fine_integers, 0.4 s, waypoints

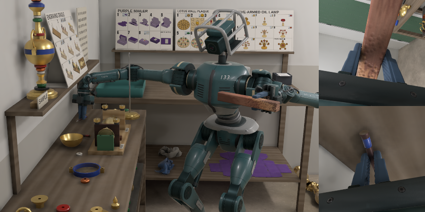R 370 -652 773, 20 4 -98, -20 98 0, 10. L 481 347 1020, 97 -26 0, 0 0 -100, 36. Base. Camera 2020 877 1420, -82 -51 -25, -53 85 1
37042,-65217,77325,-2982,29220,271,968,48131,34708,102009,-10786,14011,-13974,3582,0,0,0

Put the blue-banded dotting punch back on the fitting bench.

36941,-65205,76525,-2976,29200,298,0,48158,34796,102046,-10758,14102,-14000,0,30,16,-5
